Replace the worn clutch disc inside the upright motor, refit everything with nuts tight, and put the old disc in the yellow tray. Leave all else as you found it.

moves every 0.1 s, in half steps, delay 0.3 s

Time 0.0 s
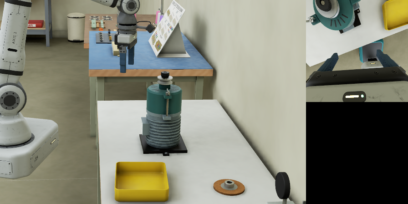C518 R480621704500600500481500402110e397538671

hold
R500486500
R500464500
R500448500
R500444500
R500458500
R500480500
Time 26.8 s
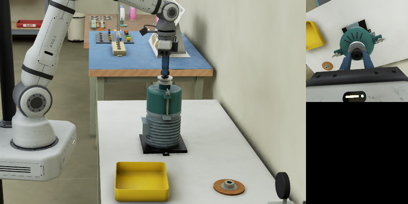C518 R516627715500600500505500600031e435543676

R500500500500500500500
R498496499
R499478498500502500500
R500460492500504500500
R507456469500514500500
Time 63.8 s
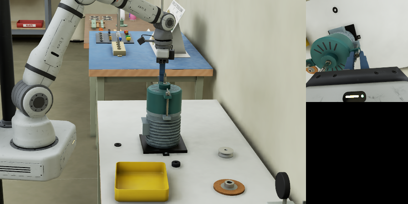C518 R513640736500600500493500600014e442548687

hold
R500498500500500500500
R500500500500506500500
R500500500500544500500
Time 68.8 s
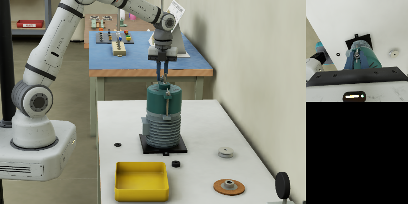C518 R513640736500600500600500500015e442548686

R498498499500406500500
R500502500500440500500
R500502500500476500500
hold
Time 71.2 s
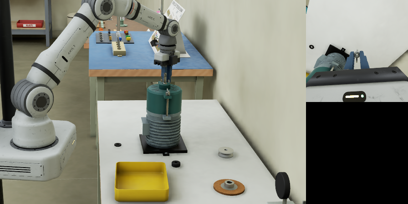C518 R519655768500600500571500571015e454564707

R501616504502508501500
R500612500500508500500
R500598500
R500576500501504498500
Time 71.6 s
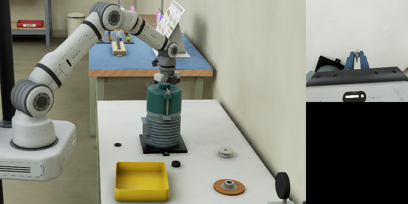C518 R519682772500600500576500565015e461577716

R500548500
R500528500
hold
hold
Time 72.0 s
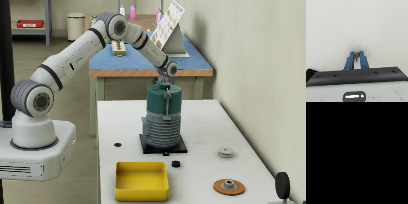C518 R519698772500600500578500562015e465584719

hold
R498502499500500500515
hold
hold
R500500500
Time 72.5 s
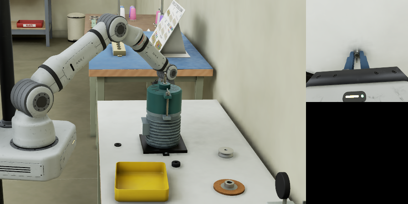C518 R519700772500600500578500562015e466586720

hold
hold
R500486500
R500462500
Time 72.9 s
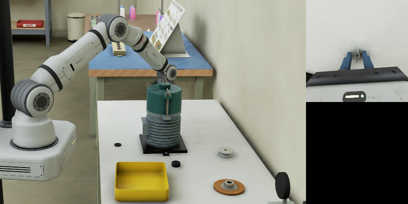C518 R519700772500600500578500562030e466586720

R502430499500514500506
R505404495500538500500
R513392491500564500500
R522388488499580502500
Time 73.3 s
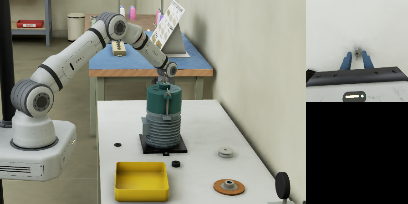C518 R519695772500600500579500562030e465584719

R533392480499590502500
R537400473500594500500
R540410468500596500500
R541418464500596500500
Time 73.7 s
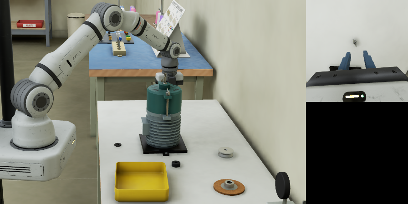C518 R523673770500600500598500519036e461575714

R541426458500598500500
R539430451500598500500
R538436446500596500500
R537442444499596502500
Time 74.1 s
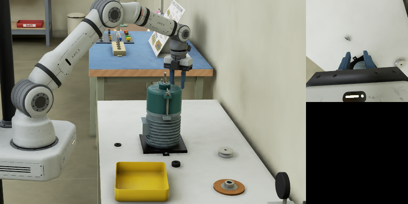C518 R531655763500600500588500452036e462571708

R532446438500598500500
R527450433500598500500
R520454429500596500500
R516460423500596500500
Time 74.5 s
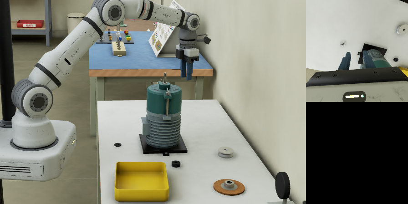C518 R539642752500600500537500407036e463568701

R508464419500596500500
R499468415500596500500
R489474414500598500500
R479480413500598500500
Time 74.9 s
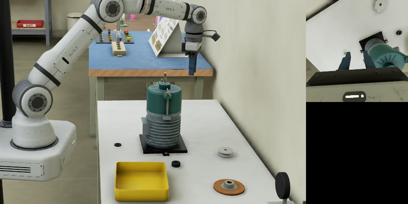C518 R543632735500600500461500408036e462562691

R467484412500596500500
R455490410499596502500
R440498412499596502500
R426506417500594500500
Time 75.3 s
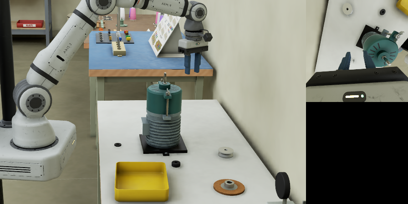C518 R541628719500600500415501447036e457556684

R421518428500586500500
R425528443500574500500
R443542465499554502500
R469554483498530501500
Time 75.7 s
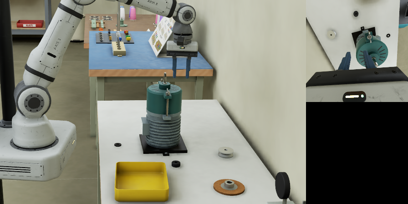C518 R527628701500600501401500512036e444546674

R491552495498514501500
R500538500500506500500
R500520500500502500471
R500508500500498500500
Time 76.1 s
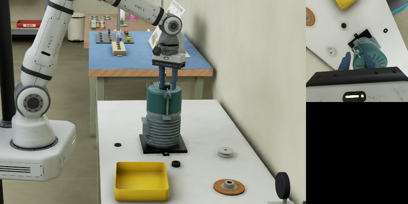C518 R518637694500600500410500544036e436542669

R502502501500496500500
R500498500
hold
hold
